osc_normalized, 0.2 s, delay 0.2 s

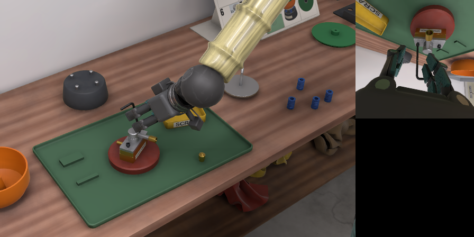R 712 68 128, 70 -2 -71, 3 100 0, 52. Camera -2 807 957, 50 -59 -63, -75 -66 3

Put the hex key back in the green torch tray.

[-0.003, 0.012, 0.002, -0.007, -0.013, -0.083, 0.07]
